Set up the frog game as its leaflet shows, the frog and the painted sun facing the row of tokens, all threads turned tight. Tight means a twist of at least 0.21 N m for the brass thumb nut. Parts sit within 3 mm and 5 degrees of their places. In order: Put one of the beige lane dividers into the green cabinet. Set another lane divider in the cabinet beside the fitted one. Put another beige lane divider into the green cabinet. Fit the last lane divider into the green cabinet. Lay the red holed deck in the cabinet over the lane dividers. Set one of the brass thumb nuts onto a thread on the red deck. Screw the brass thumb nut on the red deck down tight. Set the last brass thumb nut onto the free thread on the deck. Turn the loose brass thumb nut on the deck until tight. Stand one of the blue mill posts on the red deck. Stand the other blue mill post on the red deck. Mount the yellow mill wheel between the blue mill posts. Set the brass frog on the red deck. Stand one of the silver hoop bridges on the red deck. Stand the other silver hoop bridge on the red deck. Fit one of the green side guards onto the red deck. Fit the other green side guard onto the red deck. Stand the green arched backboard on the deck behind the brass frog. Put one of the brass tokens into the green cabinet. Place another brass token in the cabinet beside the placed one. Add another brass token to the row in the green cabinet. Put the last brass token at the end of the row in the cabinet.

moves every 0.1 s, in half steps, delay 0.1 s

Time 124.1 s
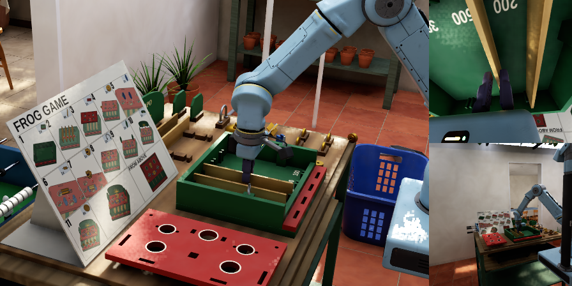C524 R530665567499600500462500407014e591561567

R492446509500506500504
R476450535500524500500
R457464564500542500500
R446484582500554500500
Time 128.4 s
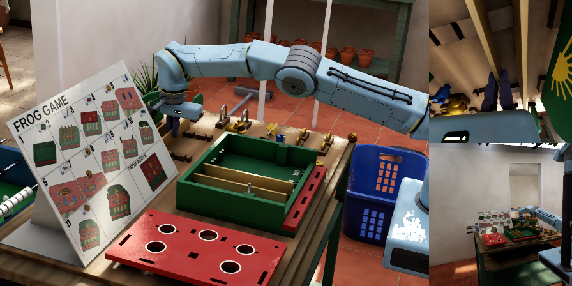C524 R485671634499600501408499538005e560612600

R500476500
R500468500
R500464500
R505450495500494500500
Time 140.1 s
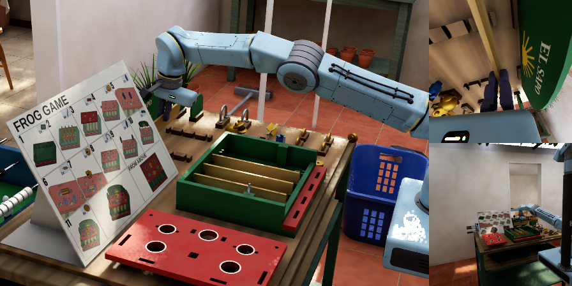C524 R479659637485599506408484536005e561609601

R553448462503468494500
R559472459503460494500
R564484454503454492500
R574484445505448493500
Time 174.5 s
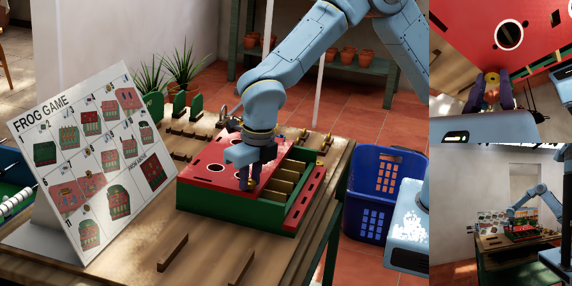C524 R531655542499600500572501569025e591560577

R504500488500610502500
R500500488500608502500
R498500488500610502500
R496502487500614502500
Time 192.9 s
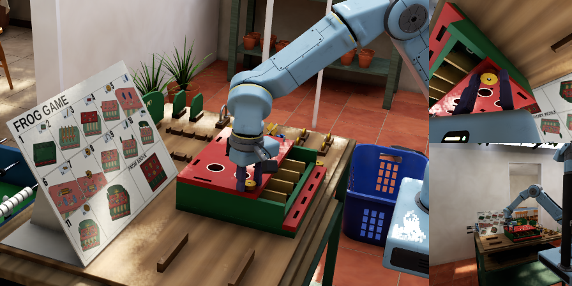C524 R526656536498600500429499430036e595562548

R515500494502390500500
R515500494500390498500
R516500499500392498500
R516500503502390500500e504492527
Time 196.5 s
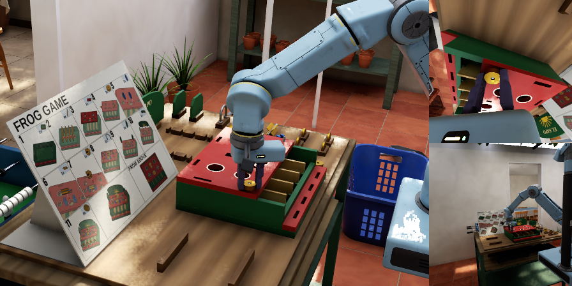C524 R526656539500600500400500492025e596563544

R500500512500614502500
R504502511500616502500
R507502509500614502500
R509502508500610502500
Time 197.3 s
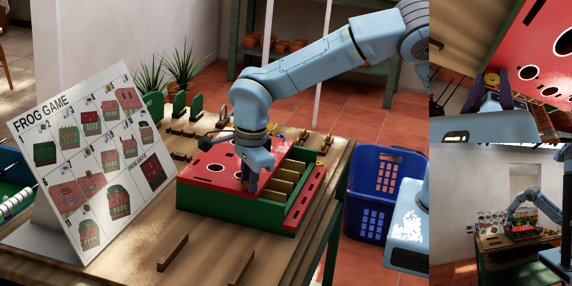C524 R528656542499600500463499593027e599567530

R500500500500500500510
R500500500500500500507
hold
hold
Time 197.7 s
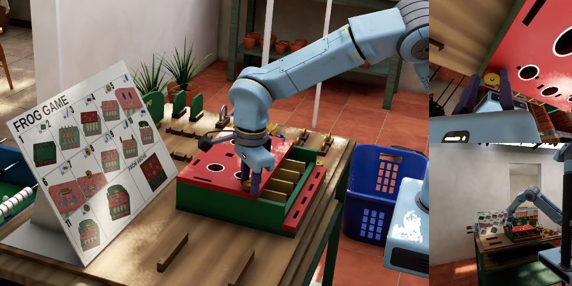C524 R528656542499600500463499593035e599567530

hold
hold
R500484502
R499466504
R506444511500496500500
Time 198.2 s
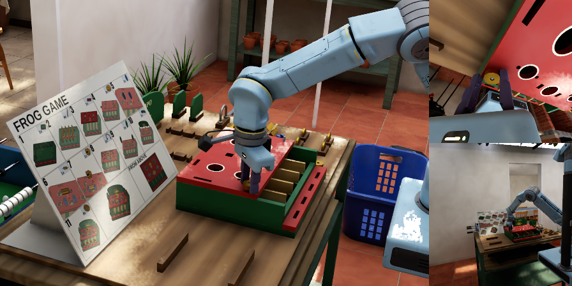C524 R528655542499600500463499593034e599567531

R516436523500490500505
R538446553500480500500
R556468578500468500500
R566488592500462500500
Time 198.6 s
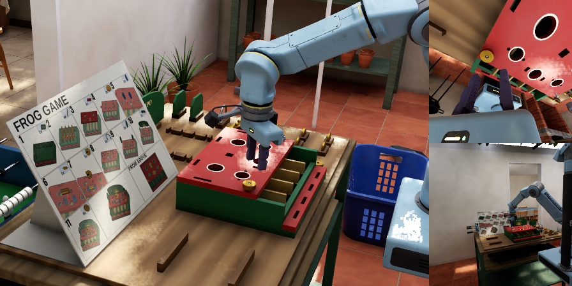C524 R532643548499600500456499590039e606559537

R570500595500462498500
R570504595500462498500
R570506595500460498500
R571506597500460498500
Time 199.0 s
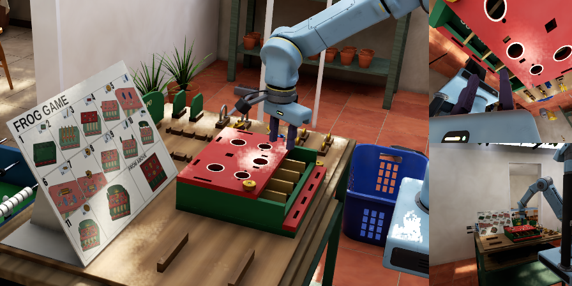C524 R544642566499600500435499576039e614549551

R568512592500460500500
R564526590500460500500
R561542585500460498500
R556560578502460498500
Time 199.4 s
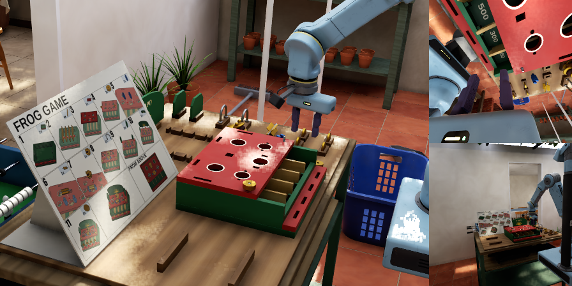C524 R561645589499600500413499550039e621544565

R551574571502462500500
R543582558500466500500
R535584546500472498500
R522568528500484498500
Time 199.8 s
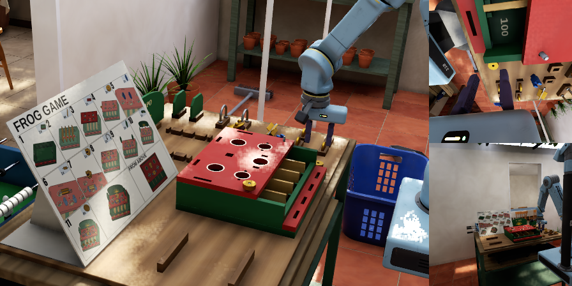C524 R571658603499600500403499526039e613547573

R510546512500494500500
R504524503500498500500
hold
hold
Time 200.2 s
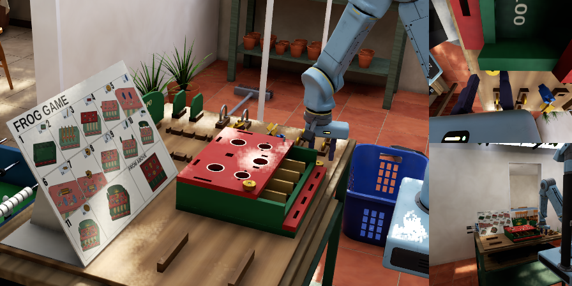C524 R575671609500600500401500515039e605551579

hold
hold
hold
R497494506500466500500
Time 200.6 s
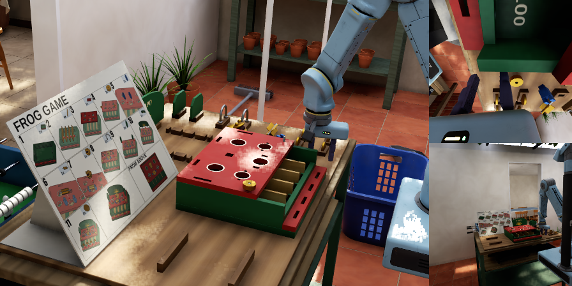C524 R574671609500600500401500515039e605551579

R496490510500430500500
R496490513500414500500
R496494513500406500500
R494498513500404500500
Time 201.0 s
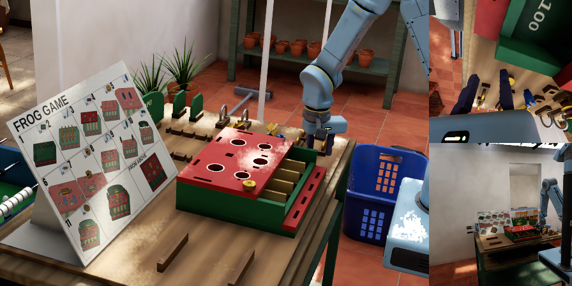C524 R574670610500600500402500481039e607550583

R494500513500404500500
R494502511500404500500
R496502512500404500500
R496502513500404500500
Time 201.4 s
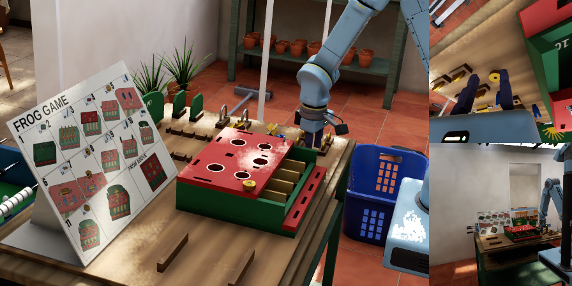C524 R572669613500600500446500416039e609550590

R496504513500406500500
R496508512500412500500
R496508510500424500500e499506520
R497506506500456502500
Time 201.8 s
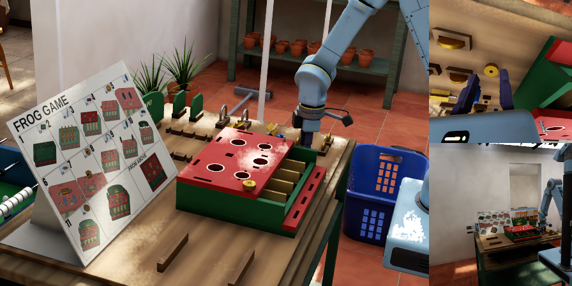C524 R572670616500600501514501401039e611550597

R500502502500484502500
hold
R500500500
hold
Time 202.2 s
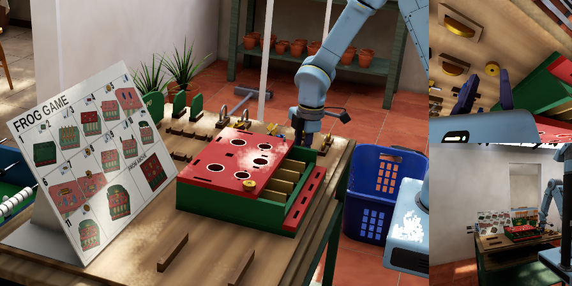C524 R571671617499600501534501406039e611551599

hold
R500514500500502500500
R498526502500504500500
R497530504
R500522502500502500500
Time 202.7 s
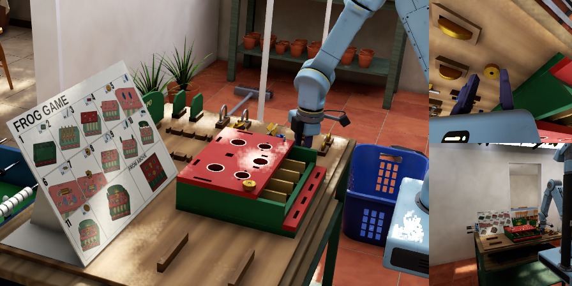C524 R571674617499600501532501405039e608552600

R500512502
R498504502
hold
R500500500500500500461
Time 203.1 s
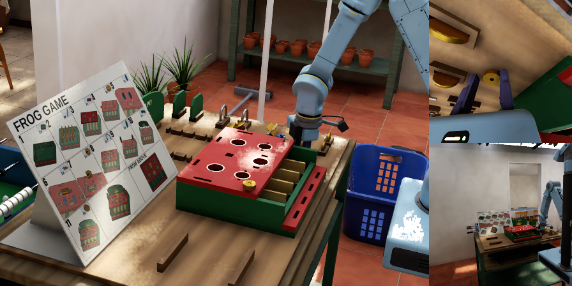C524 R571677617499600500531501405039e606554601

hold
hold
hold
hold
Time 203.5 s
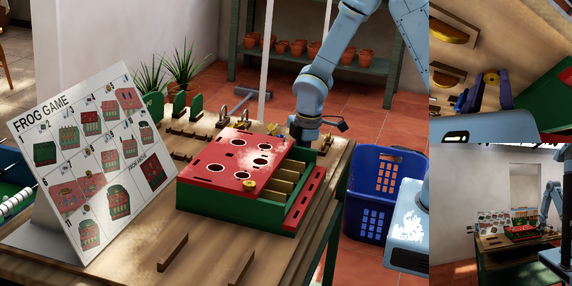C524 R571677617499600500531501405027e606554601

hold
hold
hold
R500482500
R498462498500494500500
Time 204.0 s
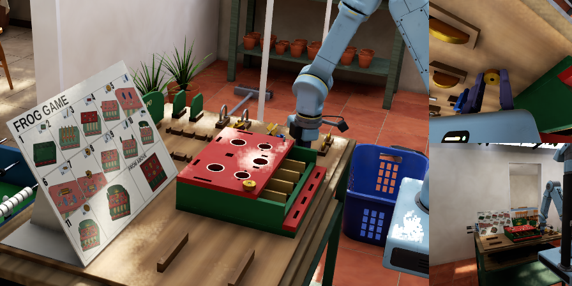C524 R571677617499600500531501405026e606554601

R495448493500476500500
R489446490500456500500
R486452488500444500500
R484460485500440500500
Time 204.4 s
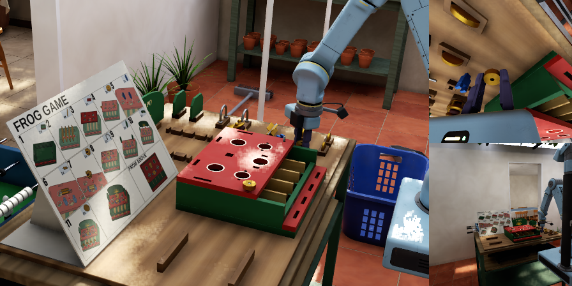C524 R569667616499600501547501412026e613549598

R484468485500438500500
R484472485500438500500
R484474485500440500500
R484476485500438500500
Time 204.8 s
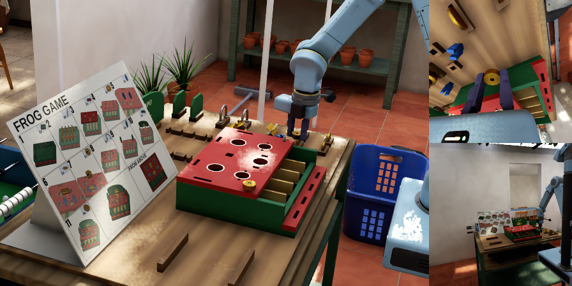C524 R567660613499600501578501438026e618547597

R484478485500438500500
R484478485500440500500
R484476485500440500500
R484476485500438500500
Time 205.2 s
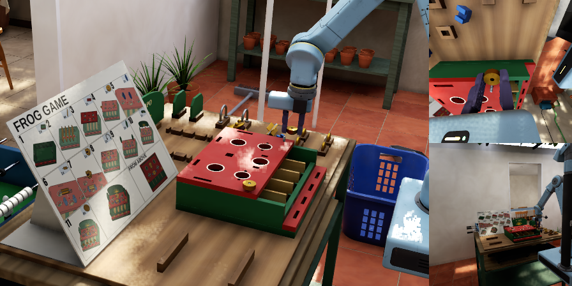C524 R563654610499600501599501486026e620546597

R484478485500438500500
R484482485500440500500
R485486483500440500500
R484492485500440500500
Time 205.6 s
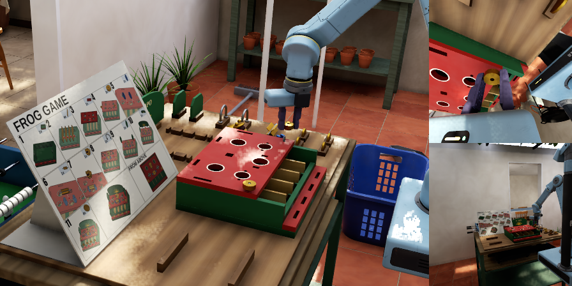C524 R559650606499600501595501531026e622546598

R490504488498452500500
R493514493498468500500
R496514497500484500500
hold
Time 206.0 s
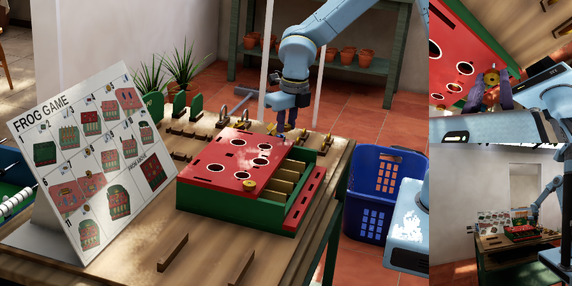C524 R557650604499600500578501563026e620547600

hold
R500498500500500500500
hold
hold
hold
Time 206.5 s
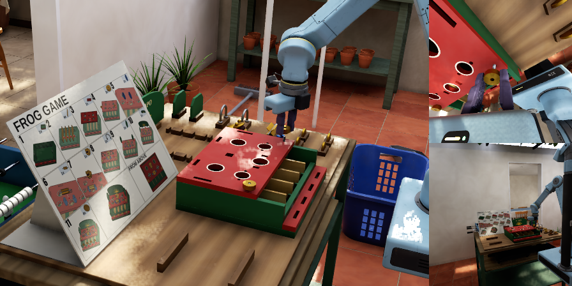C524 R557651604499600501576501565026e620547600

R500508500
R502514500
R500514500
R500510500
R500514500
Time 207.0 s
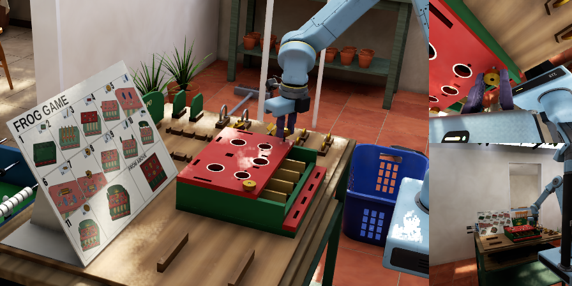C524 R557653604499600501576501565026e619548601

R500516500
R500510500
hold
hold
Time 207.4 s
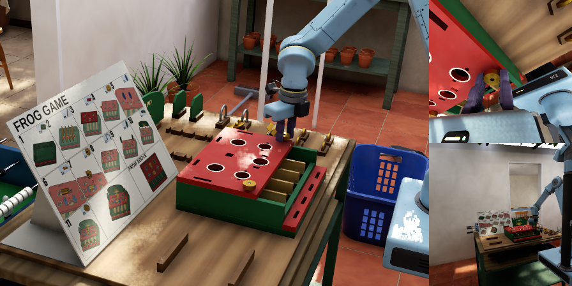C524 R557656604499600501576501565026e617549602

R503500494500546500500
R504502490500592500500
R502502488500608500500
R500502488500608500500
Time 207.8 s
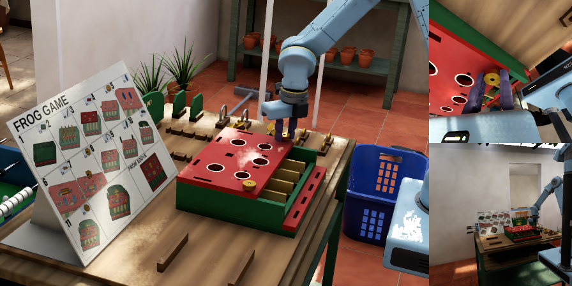C524 R557656603499600501593501536025e617548599

R498502488500608500500
R496502487500608500500
R494502489500606502500
R491502490500606502500
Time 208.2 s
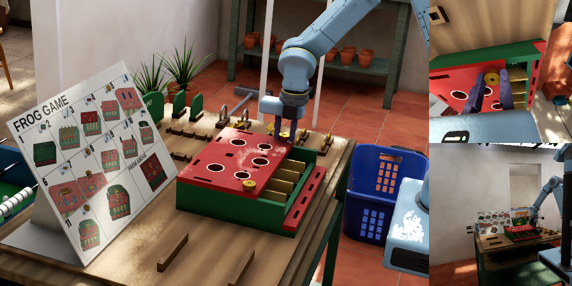C524 R557656600499600501590501457025e615547593

R489500492500606500500
R487500494500610500500
R487500496500612502500
R486500500500612502500
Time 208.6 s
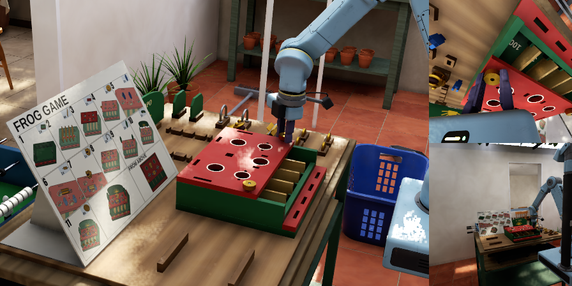C524 R556656599499600501541501409025e613548588

R486500502500612502500
R487500504500614502500
R487500508500616502500
R488500510500618502500e483508469
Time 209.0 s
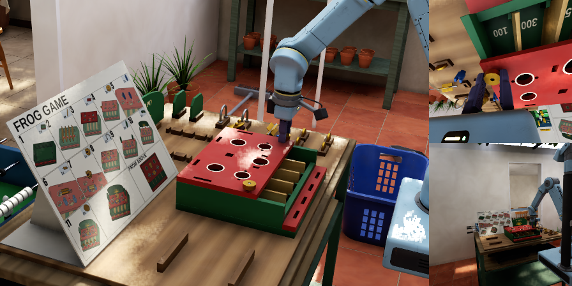C524 R553656599499600501450500414025e610548583

R492500511500618502500
R494500513500618502500
R496500513500618502500
R500500514500618502500
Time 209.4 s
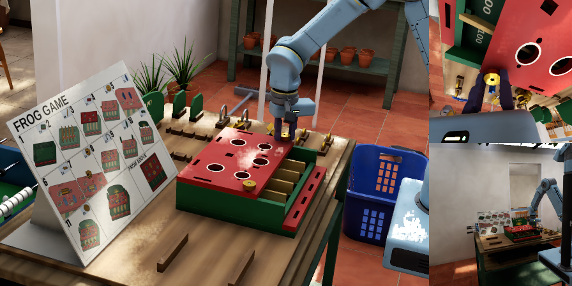C524 R551656601499600501404499473025e607550576

R502500512500618502500
R506500511500618502500
R507500509500618502500
R509500508502618502500
